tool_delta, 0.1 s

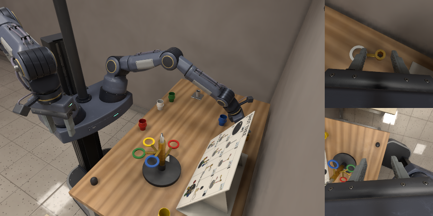R -297 456 470, 0 100 0, -98 0 21, 54. L 449 730 800, 64 77 -6, -10 1 -99, 54. Base. Camera 816, 1 61 79, 100 -2 0

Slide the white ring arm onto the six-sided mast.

R500500500 L498506520497503502500 B500500500
